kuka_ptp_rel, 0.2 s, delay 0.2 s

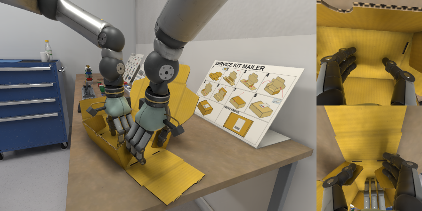R joints 84 49 -112 111 -55 -10 -27, 460 -193 46, 7 20 -98, -99 10 -5, 64, tips 0 -42 144, 23 40 147, 0 40 147, -23 40 147. L joints 83 3 -113 85 -65 -7 75, 472 -35 21, 4 -2 -100, 12 99 -1, 64, tips 0 41 145, 23 -39 146, 0 -40 147, -23 -40 147. Torso joints 786. Base. Camera 148 -485 310, 73 62 -31, 65 -76 3

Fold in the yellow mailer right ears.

R: PTP_REL {A1 0.00, A2 6.28, A3 -0.76, A4 3.21, A5 1.18, A6 -2.37, A7 -4.26}
R: GRIP(64.7)
L: GRIP(69.3)
L: SET_thumb({thumb_x 0.0, thumb_y 1.1, thumb_z -0.6})
